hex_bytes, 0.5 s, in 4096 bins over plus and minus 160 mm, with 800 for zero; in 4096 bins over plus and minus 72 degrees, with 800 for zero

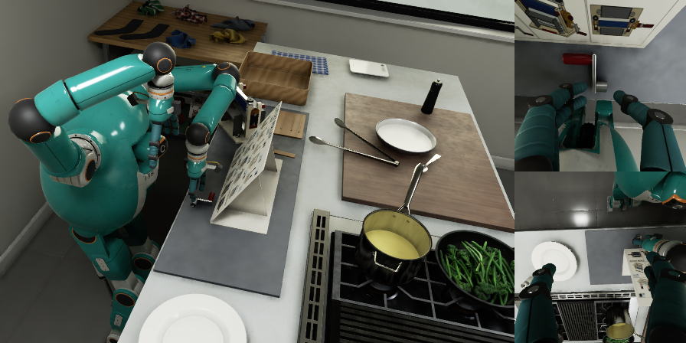R -170 673 923, 0 100 0, 16 0 99, 126, tips 0 -75 146, 12 74 147, -12 74 147. L -102 1004 1126, 0 100 0, -17 0 -99, 38, tips 0 28 146, 12 -27 147, -12 -27 146. Base. Camera 1078, 6 62 78, 99 -10 0

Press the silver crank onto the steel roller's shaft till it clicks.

8008008008008008000008008008008008008008008008007FC80290681B8017E9B26800800800800800800800800800800800800
